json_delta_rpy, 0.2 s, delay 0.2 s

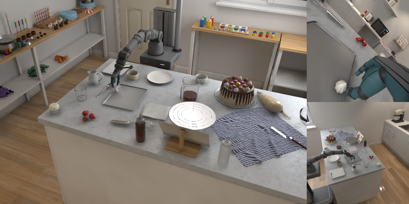R 739 -25 63, 8 -2 -100, 98 -20 8, 22, tips 13 16 105, 13 63 105, 6 37 62. Base. Camera 2300 905 1162, -76 -31 -57, -39 92 1

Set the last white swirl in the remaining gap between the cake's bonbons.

{}
